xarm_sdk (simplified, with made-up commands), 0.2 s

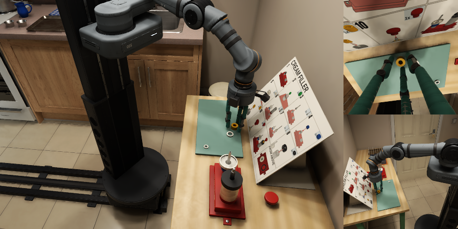R 545 161 889, 0 0 -100, 91 -41 0, 42. Base. Camera 863 -567 1615, -51 55 -66, 75 66 -2
arm.set_servo_cartesian([545.5, 160.6, 889.4, 179.8, -0.1, 66.1])
arm.set_gripper_position(277)
base.move(0.0, 0.0, 0.0)

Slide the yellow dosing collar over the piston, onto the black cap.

arm.set_servo_cartesian([545.5, 160.7, 887.7, 179.7, -0.1, 66.1])
